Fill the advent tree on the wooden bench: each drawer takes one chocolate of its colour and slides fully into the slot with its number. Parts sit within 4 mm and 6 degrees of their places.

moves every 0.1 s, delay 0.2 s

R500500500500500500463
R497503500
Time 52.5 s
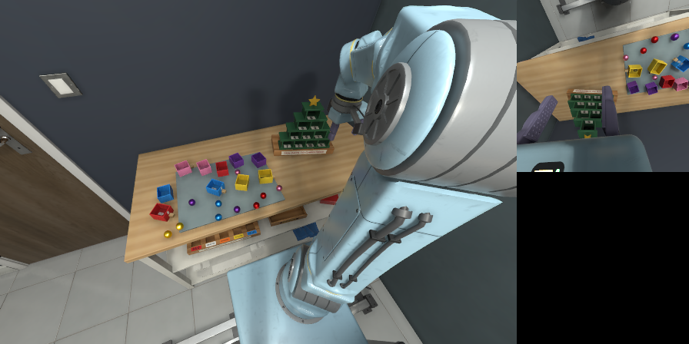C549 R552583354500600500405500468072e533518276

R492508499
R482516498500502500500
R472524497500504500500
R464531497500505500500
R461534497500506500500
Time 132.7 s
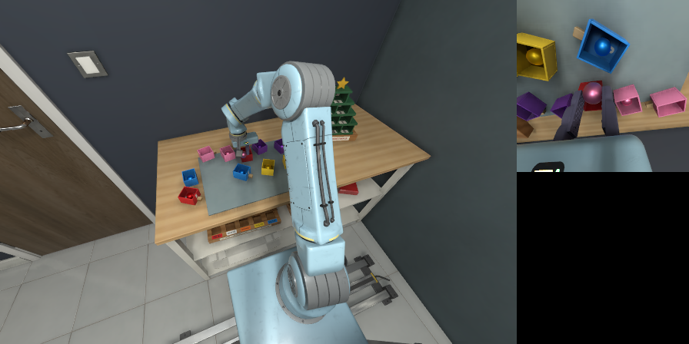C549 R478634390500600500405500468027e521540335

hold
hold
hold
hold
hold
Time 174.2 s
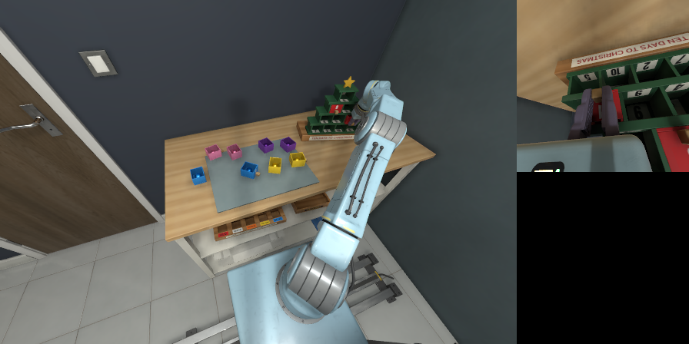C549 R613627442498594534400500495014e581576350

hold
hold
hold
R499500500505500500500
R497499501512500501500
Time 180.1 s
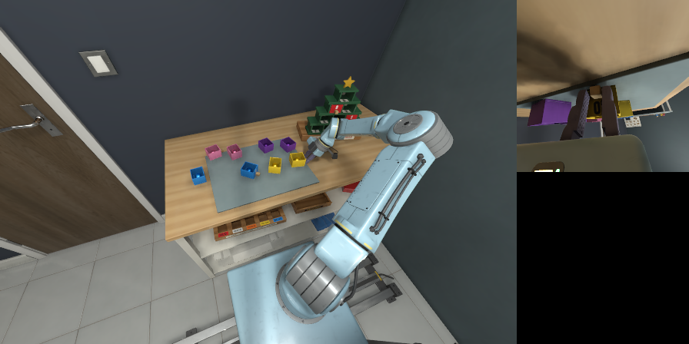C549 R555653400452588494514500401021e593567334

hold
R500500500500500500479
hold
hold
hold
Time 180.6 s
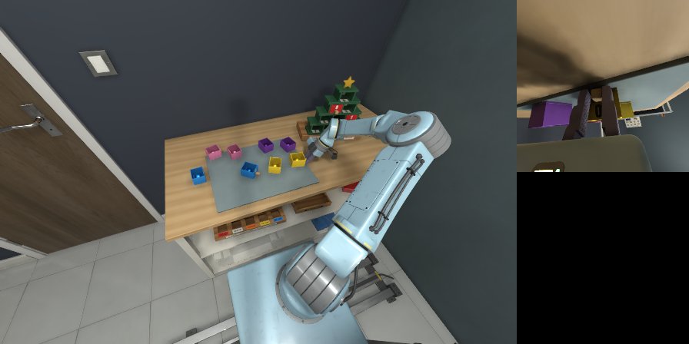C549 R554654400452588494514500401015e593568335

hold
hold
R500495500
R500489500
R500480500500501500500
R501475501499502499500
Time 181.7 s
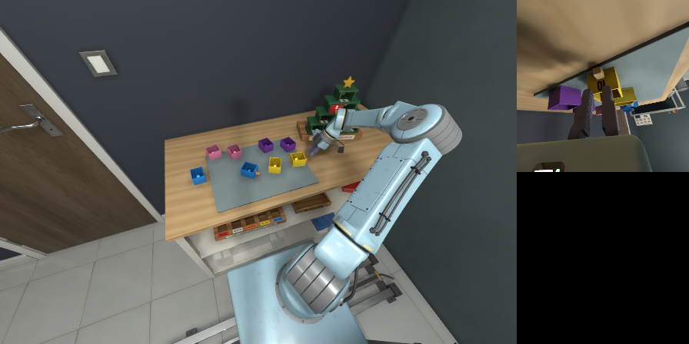C549 R558643402453588496503498400014e591561331

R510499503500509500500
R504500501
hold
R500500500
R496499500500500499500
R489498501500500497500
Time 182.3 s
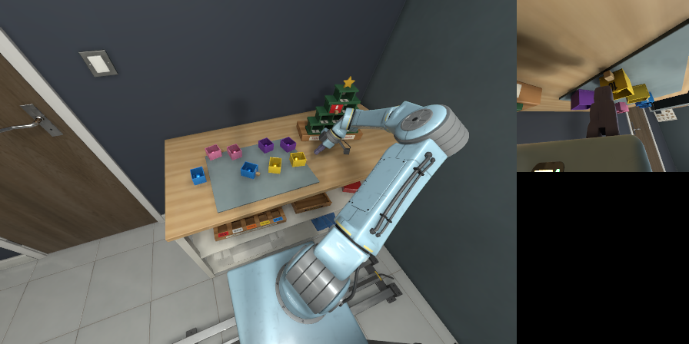C549 R564642404452588504484495401000e592561330

R477495502499500490500
R466492503498500481500
R456490504498499474500e441471515
R454491505498499472500e443480516
R459494505498499474500e446487516
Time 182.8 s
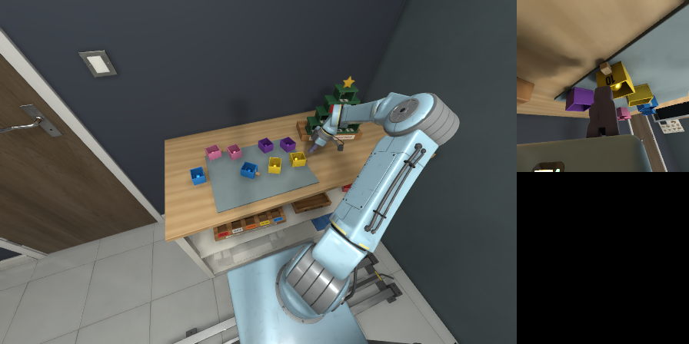C549 R558641405462592503483496402000e580554332

R465498504498500479500e450492514
R478503502499500486500
R490509500500500492500
R498510499
R500506500500500499500
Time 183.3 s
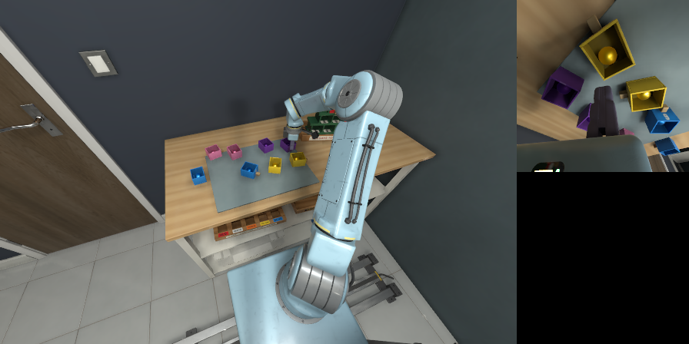C549 R536638407507600499483500401000e554547340

hold
hold
hold
R502500499500503500500
R504499498500508500500
R505499497501516501500
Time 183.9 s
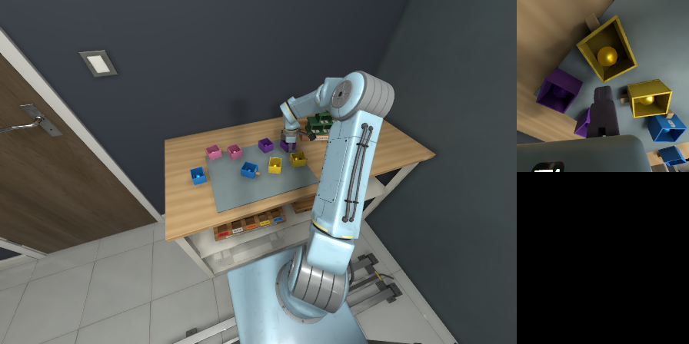C549 R535641407510599499483501401000e553548341

R506499496503523502500
R507499495503528502500
R507499495502530502500
R507500496502532502500
R507500496502532502500
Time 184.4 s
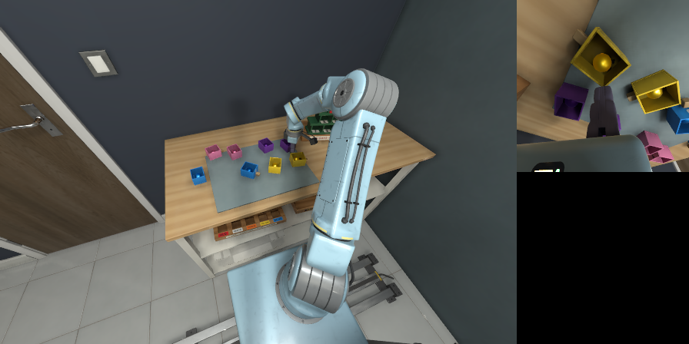C549 R538640405507600499451503413000e552546339

R507500496502531502500
R507501496501532502500
R506503496501530502500
R503505498501526502500e502500499
R501505499500518502500e503502501
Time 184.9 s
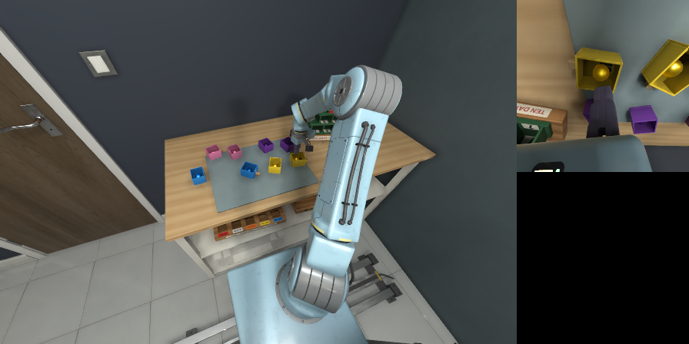C549 R542640403503600499410502456000e551543337

R501505500500511501500
R500504500
hold
R500500500500500500500
hold
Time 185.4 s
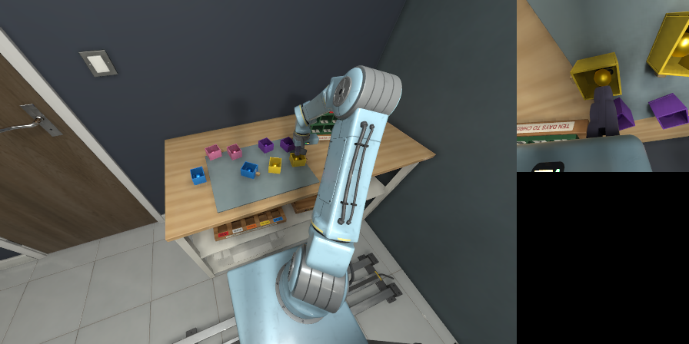C549 R543642402500600500401500484000e551544337

R500500500
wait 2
R500504500
R500508499500500501500
R500511499
R500510500
R500507501
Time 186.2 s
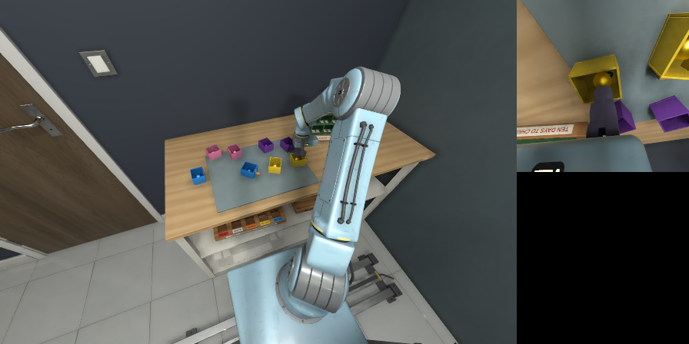C549 R543645402499600500401499485000e552544338

hold
R500503500
hold
hold
R501503499
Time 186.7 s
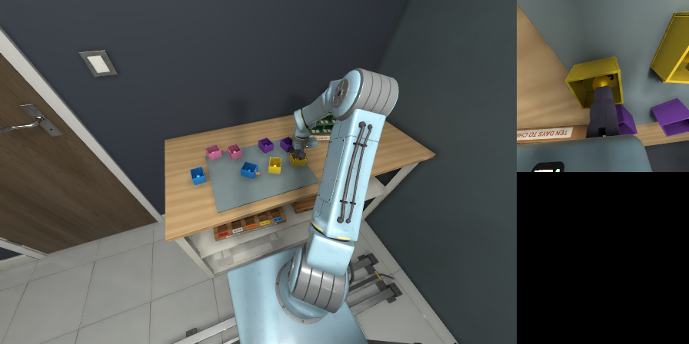C549 R543647402499600500401499485000e552546339

R502503499
R503503498
R504503498
R504503498
R503503498
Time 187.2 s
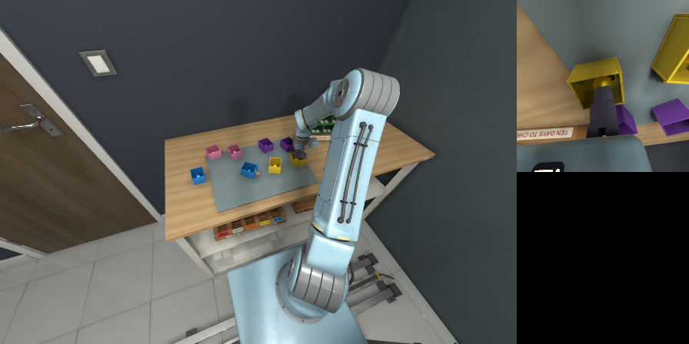C549 R543647402499600500401499485000e552545339

R502502498
hold
hold
R501498500
R501494500
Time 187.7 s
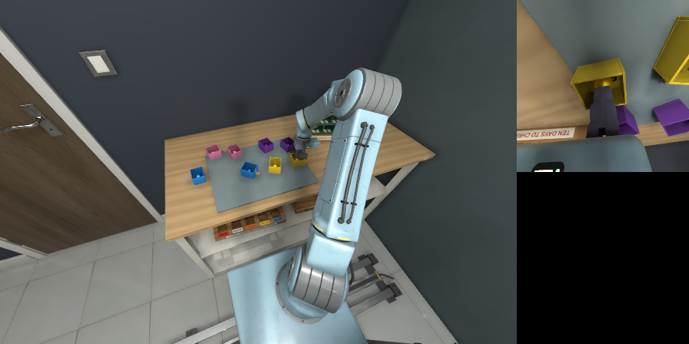C549 R544647401499600500401499485000e553545338

R501486500
R501480501499500499500
R502482509497500499500
R504489517495500499500
R506496523494500499500
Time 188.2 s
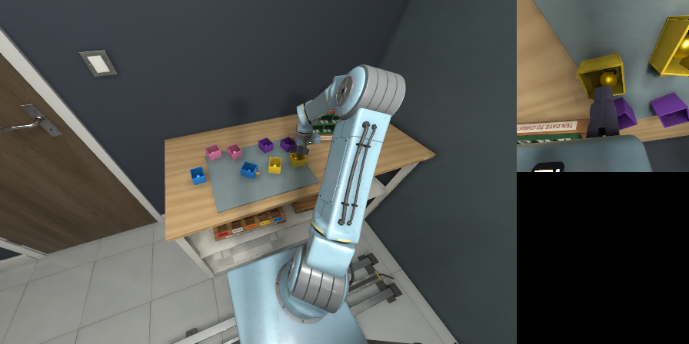C549 R545640402500600499401500485000e552543336

R506500523494500499500
R504506516496500499500
R502508506498500499500
R500506501
hold
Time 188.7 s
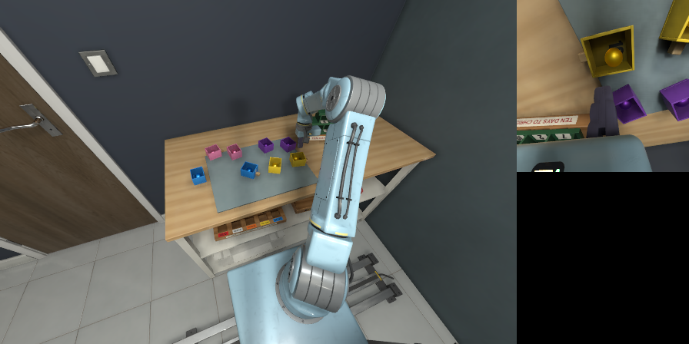C549 R547640412502599490401500485000e551551344

hold
hold
hold
R497499495501500500500
R494498488503500501500
R490498482506501502500
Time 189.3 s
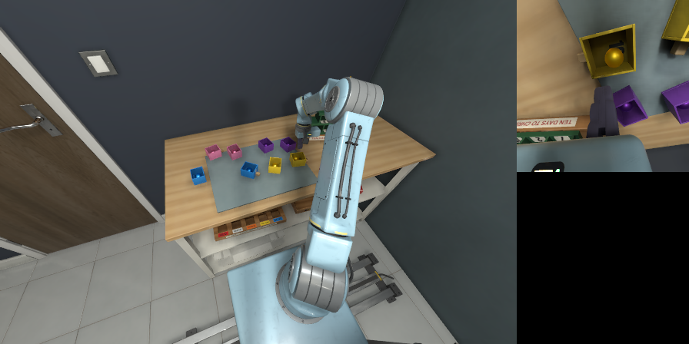C549 R547641412502599490401500485000e551552346

R490500480507501501500
R492504486506500501500
R497508494
R500507499501500501500
hold
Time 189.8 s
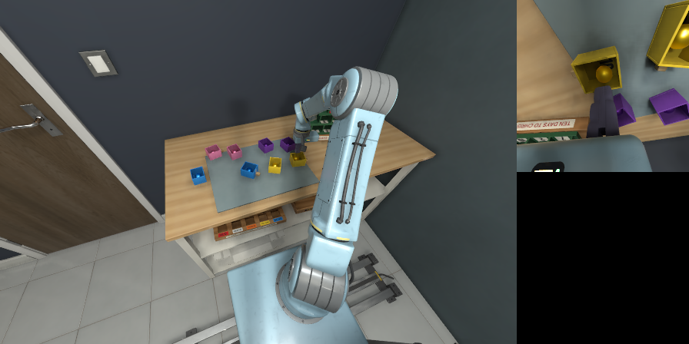C549 R543641404501600498401500485000e551544338

R500500500
hold
hold
hold
R500504501500500499500
R500509501
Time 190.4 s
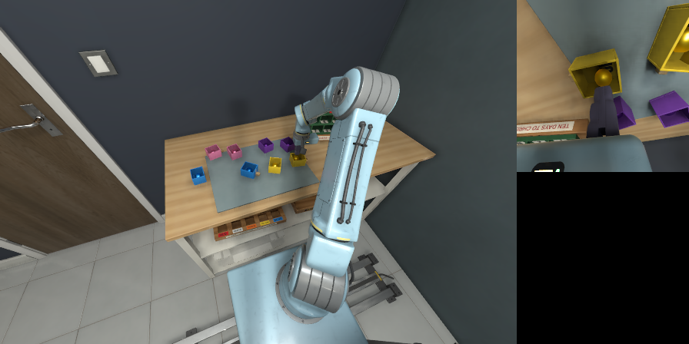C549 R543643404499600500401499485000e551544338

R499511500
R500509499
R500506500
R501504500
hold
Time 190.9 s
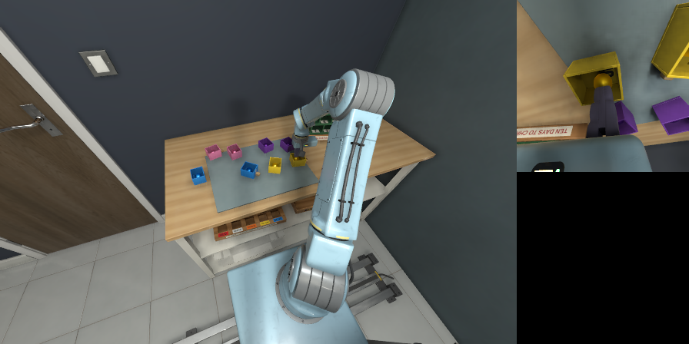C549 R543647404500600500401500485000e551546340

R500501500
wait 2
R501500499
R502500498
R502501497
R502501497
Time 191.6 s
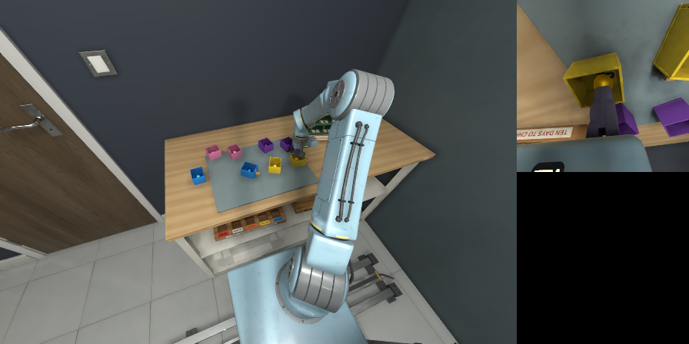C549 R543647403500600500401500485000e551546340

R502501497
R502500497
R502500497
R502500497
hold
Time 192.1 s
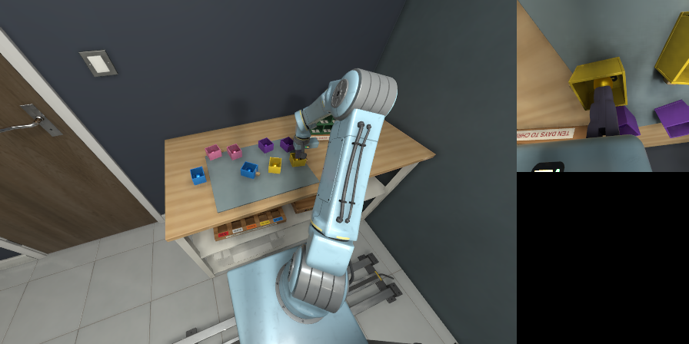C549 R544648402500600500401500485000e552546339

R500499500
hold
hold
hold
R500496500
R500492500
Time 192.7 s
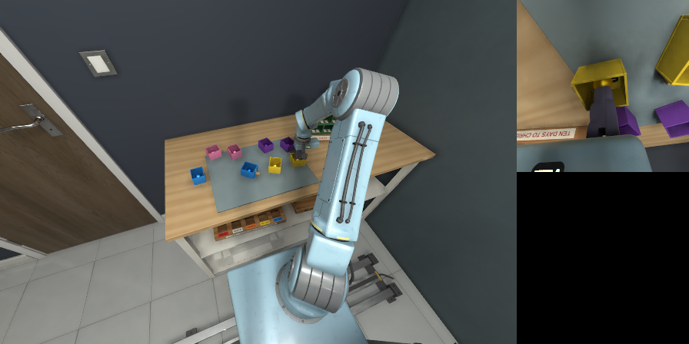C549 R545647401500600500401500485000e552545339

R500485500
R500481501499500500500
R502482508497500500500
R504488517496500499500e503509510
R506494523495500499500
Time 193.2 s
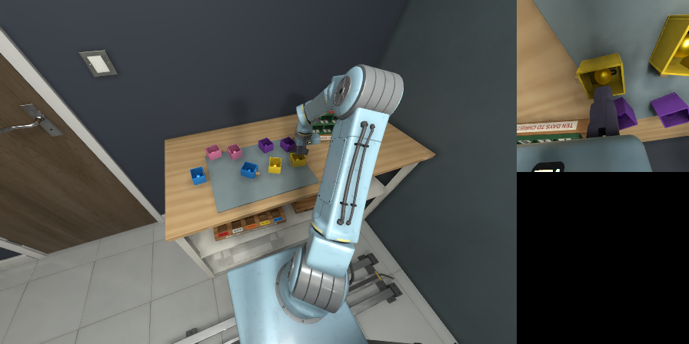C549 R545640402500600499401500485000e551543336

R506499523494500500500
R504505516496500500500
R501509506498500500500
hold
R500503500
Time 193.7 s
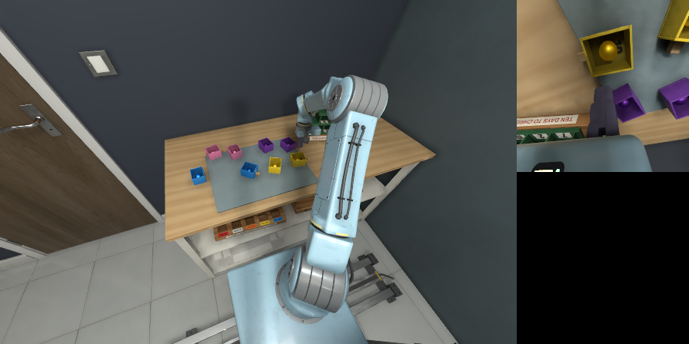C549 R547639411501600491401500485000e552550344

hold
hold
hold
R497498496500498501521
R494497492501495502500
R490495487504489506500
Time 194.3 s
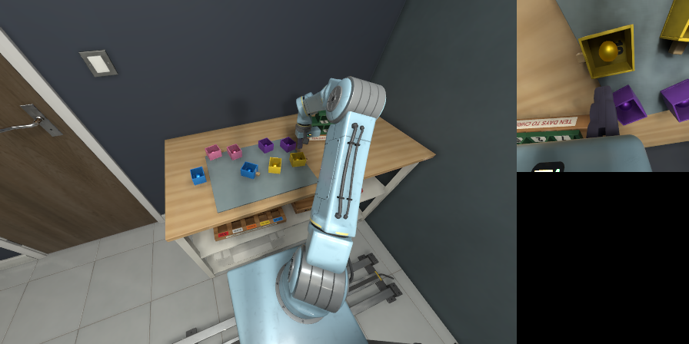C549 R547641412501600490401500485000e552551345

R488493483506482510500
R486491479508478512500
R484492478509476512500
R484492478510477511500
R486492480510479510500
